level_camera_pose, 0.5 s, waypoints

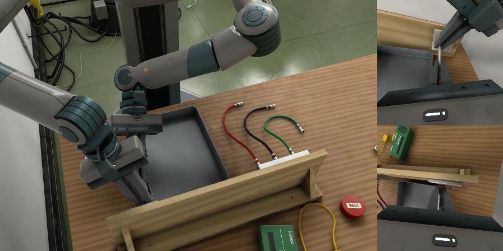R -96 695 340, 38 90 -19, -90 32 -31, 11. L -119 718 408, 11 49 -86, -89 -35 -31, 6. Base. Camera 1578, 0 77 63, 100 0 0
R476674335538590481410532469011 L470679352511549414411465469006 B500500500

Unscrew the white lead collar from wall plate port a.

R477673335461580453421446473007 L470679352511549414411465469000
